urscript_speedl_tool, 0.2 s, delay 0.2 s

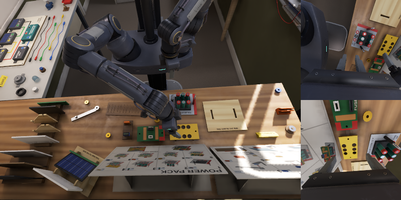R 38 700 266, 34 94 0, -1 0 100, 94. L 24 617 485, 0 100 0, 17 0 -99, 27. Base. Camera 1659, -10 87 49, 99 11 0

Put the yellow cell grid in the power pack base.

speedl(in_tool([-0.002, 0.000, 0.001, -0.02, 0.02, 0.00]), a=5) # right
rq_move(36) # right
speedl(in_tool([0.000, 0.000, 0.000, 0.00, 0.00, 0.00]), a=5) # left
rq_move(193) # left
set_base([0.000, 0.000, 0.00])
